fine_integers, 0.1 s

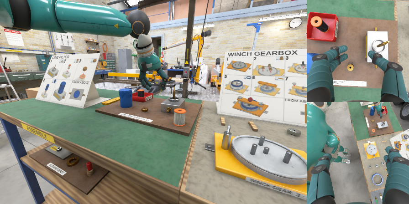R 366 -109 467, -10 62 -78, 99 17 1, 126, tips 0 -75 146, 12 74 147, -12 74 147. L 535 428 118, 49 17 -85, 32 -95 0, 49, tips 0 34 146, 12 -33 146, -12 -33 146. Base. Head 46 17. Camera 173 67 205, 66 69 -30, 72 -70 0
36601,-10874,46718,-16560,-19622,-5878,12610,0,-7490,14558,1152,7362,14674,-1152,7362,14674,53528,42766,11779,-29003,-4812,-8115,4939,0,3380,14558,1152,-3273,14618,-1151,-3266,14649,0,0,0,8012,3035

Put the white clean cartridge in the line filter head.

36630,-10877,46676,-16564,-19615,-5878,12610,0,-7487,14559,1151,7360,14675,-1151,7360,14675,52203,37895,11579,-29357,-3693,-8216,4960,0,3405,14560,1151,-3287,14613,-1151,-3279,14644,-7,-19,1,7987,3026
